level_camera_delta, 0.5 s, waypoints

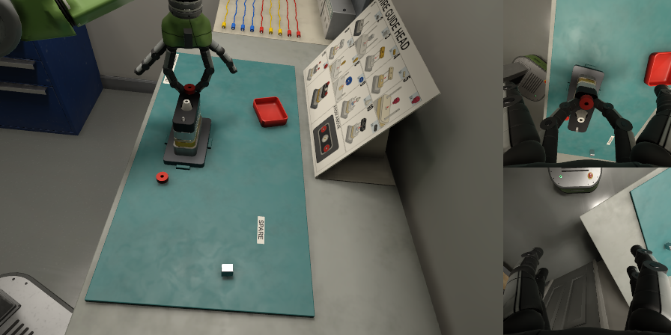R -164 389 -5, 0 100 0, 50 0 87, 126, tips 18 -74 147, 18 74 147, -18 74 147, -18 -74 147. L -89 438 595, 0 100 0, 98 0 19, 126, tips 18 99 131, 18 -103 129, -18 -18 150, -18 17 149. Base. Camera 580, 8 77 64, 99 -11 0

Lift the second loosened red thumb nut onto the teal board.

R500500500 L485502485501362501500i500498498m500512497r500488497 B500500500
